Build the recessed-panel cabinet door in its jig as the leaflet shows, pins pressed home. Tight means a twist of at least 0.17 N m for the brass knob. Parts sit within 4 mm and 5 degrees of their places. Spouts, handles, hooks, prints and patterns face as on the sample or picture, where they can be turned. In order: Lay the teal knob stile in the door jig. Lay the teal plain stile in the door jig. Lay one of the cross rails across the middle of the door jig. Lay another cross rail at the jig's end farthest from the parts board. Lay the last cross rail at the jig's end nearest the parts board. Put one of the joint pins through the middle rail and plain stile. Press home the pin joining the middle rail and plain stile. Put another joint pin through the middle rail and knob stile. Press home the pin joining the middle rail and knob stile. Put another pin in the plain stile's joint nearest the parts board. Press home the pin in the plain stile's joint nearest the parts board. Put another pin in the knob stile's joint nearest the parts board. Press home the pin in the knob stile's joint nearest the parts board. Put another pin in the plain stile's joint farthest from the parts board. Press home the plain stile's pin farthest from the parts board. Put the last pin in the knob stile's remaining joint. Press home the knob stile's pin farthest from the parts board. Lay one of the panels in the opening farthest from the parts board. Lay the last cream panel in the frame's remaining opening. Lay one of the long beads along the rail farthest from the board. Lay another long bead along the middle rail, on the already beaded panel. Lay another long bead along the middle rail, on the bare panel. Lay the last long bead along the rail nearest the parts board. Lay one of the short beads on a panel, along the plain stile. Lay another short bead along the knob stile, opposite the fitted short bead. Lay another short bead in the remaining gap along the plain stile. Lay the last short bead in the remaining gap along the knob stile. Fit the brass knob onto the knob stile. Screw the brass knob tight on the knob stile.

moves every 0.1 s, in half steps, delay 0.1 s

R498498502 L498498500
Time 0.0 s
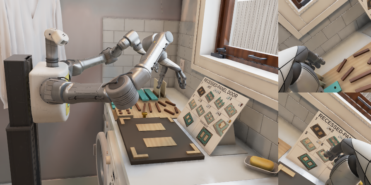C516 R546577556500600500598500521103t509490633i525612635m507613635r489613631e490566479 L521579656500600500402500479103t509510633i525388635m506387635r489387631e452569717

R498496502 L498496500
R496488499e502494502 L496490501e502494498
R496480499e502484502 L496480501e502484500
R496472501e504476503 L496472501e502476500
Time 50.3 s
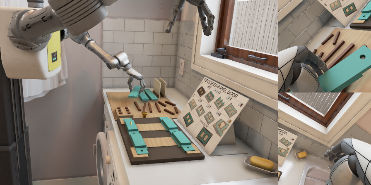C516 R543506460500600500600500495103t509490633i525612635m507613635r489613631e469494400 L505613647500600501402500520040t514478634i525422635m507422635r489422631e404530685

L520498393498530499500t505457484
L519496394498528499500t505457484m499512497
L519496394500530500500t505457484
L519496394500530500500t505457484
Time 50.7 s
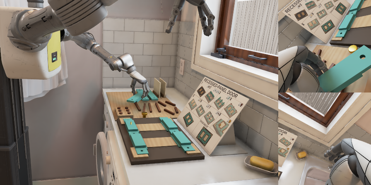C516 R543506460500600500600500495103t509490633i525612635m507613635r489613631e469494400 L510613624500600500409500542040t514478634i525422635m507422635r489422631e415539682

L519496394498530499500t505457484
L519496394498530499500t505457484
L519498394500530500500t505457484
L519498394500530500500t505457484e581522455
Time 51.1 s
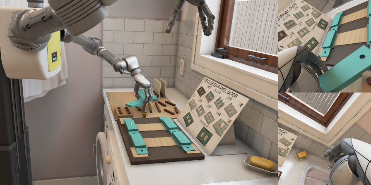C516 R543506459500600500600500495103t509490633i525612635m507613635r489613631e469494400 L514613601500600500421500562040t514478634i525422635m507421635r489422631e430547675

L518496396498530499500t505457484
L518496396498530499500t505457484
L519496394500528500500t505457484
L518496396500528500500t505457484
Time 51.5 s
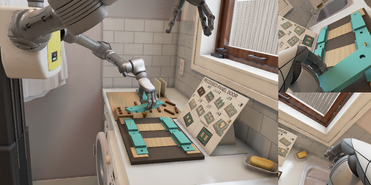C516 R543506459500600500600500495103t509490633i525612635m507613635r489613631e469493399 L519613578500600500438500578040t514478634i525422635m507421635r489422631e447552665

L518496396498530499500t505457484
L518496396498530499500t505457484
L518496396498530499500t505457484
L518496396498530499500t505457484
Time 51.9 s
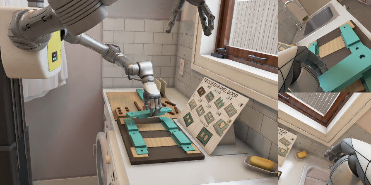C516 R543506459500600500600500495103t509490633i525612635m507613635r489613631e469493399 L524613555500600500457500590040t514478634i525422635m507421635r489422631e464554650

L516500406500526500500t505457484
L514504421500522500500t505457484
L509512447498516499500t505457484
L503520475t505457484
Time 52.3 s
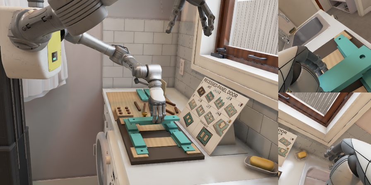C516 R543506459500600500600500495103t509490633i525612635m507613635r489613631e469493399 L528614534499600500476499597040t514478634i525422635m507421635r489422631e477554632

L497520497t505457484
Lt505457484
Lt505457484
Lt505457484
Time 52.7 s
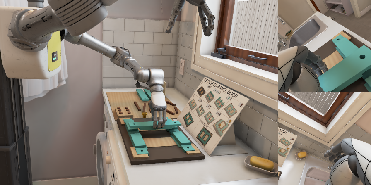C516 R543506459500600500600500495103t509490633i525612635m507613635r489613631e469493399 L528618530500600500479500598040t514478634i525422635m507421635r489422631e478556629

Lt505457484
Lt505457484
Lt505457484
L498498505t505457484
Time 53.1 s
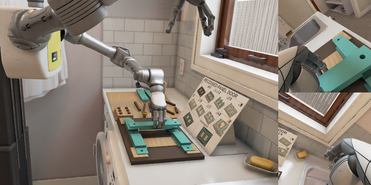C516 R543506459500600500600500495103t509490633i525612635m507613635r489613631e469493399 L528618530500600500479500598040t514478634i525422635m507421635r489422631e478556629

L497498507t505457484
Lt505457484
Lt505457484
Lt505457484
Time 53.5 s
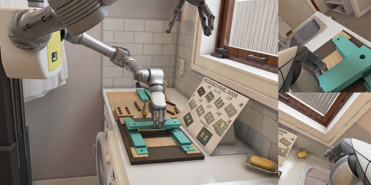C516 R543506459500600500600500495103t509490633i525612635m507613635r489613631e469493399 L528618531500600500479500598040t514478634i525422635m507421635r489422631e478556629

L497498501t505457484
L500504500505500498500t505457484
L500510500512502499500t505457484
L501516498518502499500t505457484
L502520496521500498500t505457484
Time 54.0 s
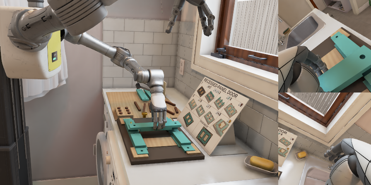C516 R543506459500600500600500495103t509490633i525612635m507613635r489613631e469493399 L529620531500600505480495598040t514478634i525422635m507421635r489422631e479555627

L502518496516500498500t505457484i497524493
L500510500512500499500t505457484
L493504501t505457484
L488502501t505457484
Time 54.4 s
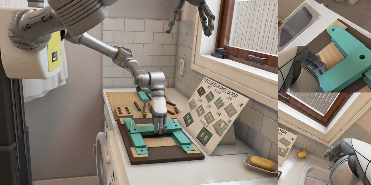C516 R543506459500600500600500495103t509490633i525612635m507613635r489613631e469493399 L530623530501599517480484597040t514478634i524422635m506421635r489422631e482555622

L493504501499500506500t505457484
L497508501498498510500t505457484
L502504501497498507500t505457484
L502500501t505457484
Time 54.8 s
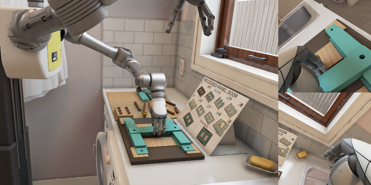C516 R543506459500600500600500495103t509490633i525612635m507613635r489613631e469493399 L529625530496599516480484597040t514478634i524422635m506421635r489422631e482555621

L501498498t505457484
L500498496495500496500t505457484
L498500499483500494500t505456484
L497502507470500493500t505456483
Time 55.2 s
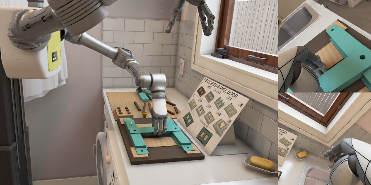C516 R543506459500600500600500495103t509490633i525612635m507613635r489613631e469493399 L529625530497599513480487597040t514479634i524423635m506422635r489422631e482556620

L499504508478500495500t505456483e479516528
L498508505t505456483e494502508
Lt505456483e501500498
Lt504456484
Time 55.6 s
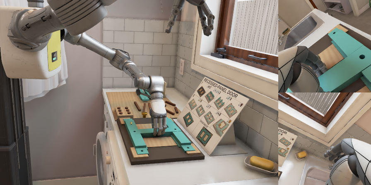C516 R543506459500600500600500495103t509490633i525612635m507613635r489613631e469493399 L529627530500600501480499598040t514479634i524422635m506422635r489422631e478559626

Lt504456484
Lt504456484
L498500504t503464489i499519495m500509497r500506499
Lt501486497i500507498m500504499r500502500
Lt500501500i499500500m500500501r500499500
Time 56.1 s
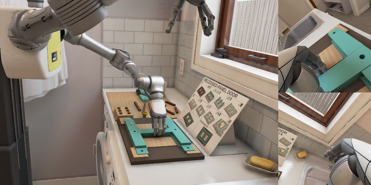C516 R543506459500600500600500495103t509490633i525612635m507613635r489613631e469493399 L529627530500600501480499598040t514479634i524422635m507422635r489422631e477559626

Li499500500m500499500
Li500499500r500499500
Lt500500499m500499499r500499500
Lt500502500i500498500m500498500r500497500
Lt499506500i500494500m500494500r500494500
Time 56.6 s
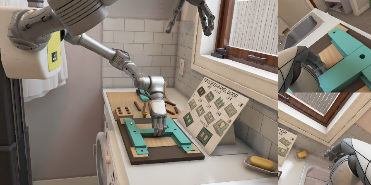C516 R543506459500600500600500495103t509490633i525612635m507613635r489613631e469493399 L529627530500600501480499598045t513481634i524420635m507420635r489420631e477559626

Lt499504500i500493500
Lt500501500i501496500m500497500r500498500
Lt500498500i501501500m500501500
Lt500497500
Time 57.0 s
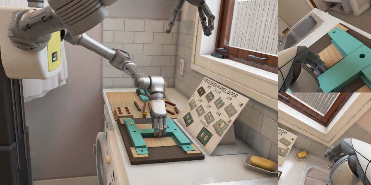C516 R543506459500600500600500495103t509490633i525612635m507613635r489613631e469493399 L529627530500600501480499598055t513485634i525414635m507414636r489415631e477559626

hold
hold
L497478501
L496456505
L495446522500498500500
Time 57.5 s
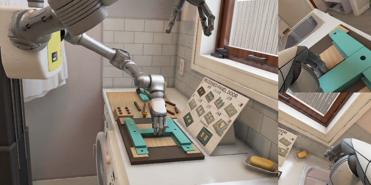C516 R543506459500600500600500495103t509490633i525612635m507613635r489613631e469493399 L529624530500600501480499598050t513483634i525416636m507416636r489415631e478558626

L494450543500494500500
L493466574500486500500
L491484599500476500500
L488496611499470502500
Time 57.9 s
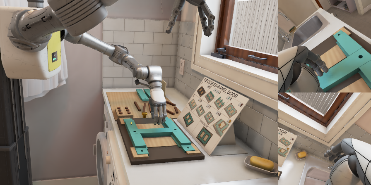C516 R543506459500600500600500495103t509490633i525612635m507613635r489613631e469493399 L528615542500600501472499596050t513483634i525416636m507416636r489415631e475554636

L487498612499468502500
L487500612500468500500
L489500611500470500500
L489500611500470500500
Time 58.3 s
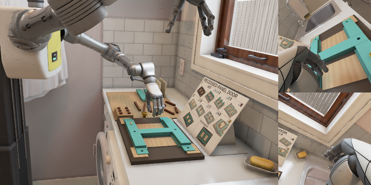C516 R543506459500600500600500495103t509490633i525612635m507613635r489613631e469493399 L526615567500600500450500586050t513483634i525416636m507416636r489415631e461553654

L488500611500468500500
L489500613500468500500
L489500611500468500500
L488500611500468500500
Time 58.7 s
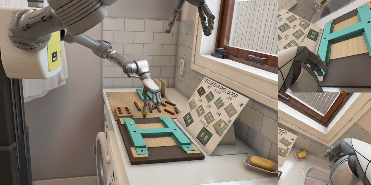C516 R543506459500600500600500495103t509490633i525612635m507613635r489613631e469493399 L524615591500600500431500572050t513483634i525416636m507416636r489415631e445550667

L488500611502470501500e444470536
L490500610502470501500e448468532
L490500610500468500500
L488500609500468500500
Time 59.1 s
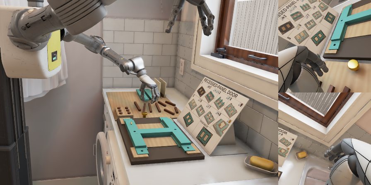C516 R543506459500600500600500495103t509490633i525612635m507613635r489613631e469493399 L522615616500600500416500553050t513483634i525416636m507416636r489415631e431543676

L488498609503468499500
L488498611503468499500
L488500609500470500500
L490500610500470500500
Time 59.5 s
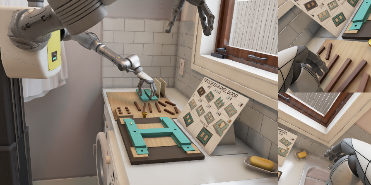C516 R543506460500600500600500495103t509490633i525612635m507613635r489613631e469493399 L520615640500600500405500531050t513483634i525416636m507416636r489415631e420538681

L488498609502468501500
L488498609503468499500
L488498609501468498500
L488498611500468500500
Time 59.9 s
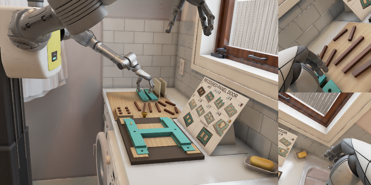C516 R543506460500600500600500495103t509490633i525612635m507613635r489613631e469493399 L518616664500600500400500508050t513483634i525416636m507416636r489415631e412533683

L489498607502470501500
L491504593503474499500
L492508577503478499500
L493516545502486501500
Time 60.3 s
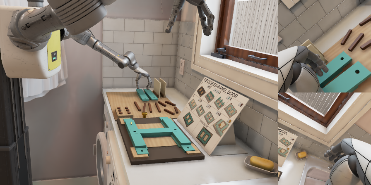C516 R543506460500600500600500495103t509490633i525612635m507613635r489613631e469493399 L516616687500600499401500487050t513483634i525416636m507416636r489415631e409531684

L495522515502494501500e511518496
L497516501
L499504497501500498500
hold
